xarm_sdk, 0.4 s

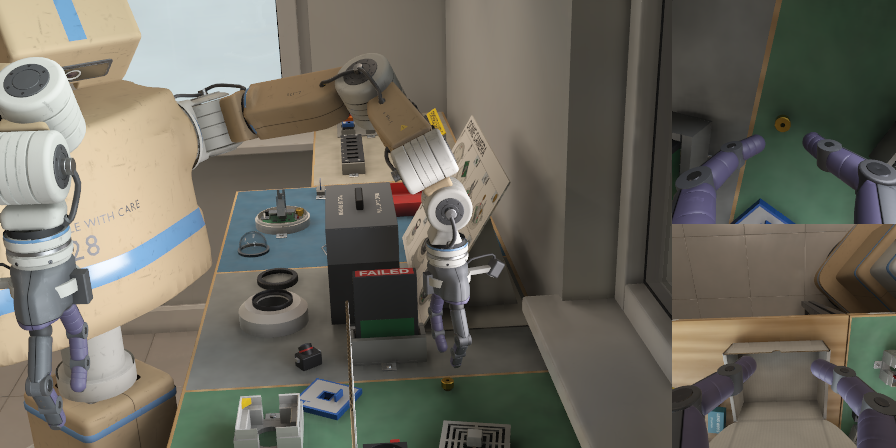R 456 -318 1051, -1 0 -100, -59 81 0, 47, tips 0 -32 146, 0 31 147. L 493 294 829, 0 0 -100, 85 -53 0, 32, tips 0 24 146, 0 -24 147. Base. Camera 1188 -736 1526, -61 70 -36, 77 64 -6
right.set_servo_cartesian([455.6, -317.9, 1051.4, 179.8, -0.4, -143.8])
right.set_gripper_position(316)
right.move_thumb(0.0, -32.1, 146.1)
right.move_index(0.0, 31.3, 146.9)
left.set_servo_cartesian([493.5, 294.3, 828.5, 179.8, 0.0, 57.7])
left.set_gripper_position(215)
left.move_thumb(0.0, 24.4, 146.0)
left.move_index(0.0, -24.1, 146.6)
base.move(0.0, 0.0, 0.0)

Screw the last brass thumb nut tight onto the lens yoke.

right.set_servo_cartesian([455.6, -318.0, 1051.4, 179.8, -0.4, -143.8])
right.set_gripper_position(318)
right.move_index(0.0, 31.7, 147.0)
left.set_servo_cartesian([492.7, 294.5, 810.0, 179.8, 0.1, 57.7])
left.set_gripper_position(217)
left.move_thumb(0.0, 25.0, 146.1)
left.move_index(0.0, -24.3, 146.8)
base.move(0.1, -0.2, 0.0)
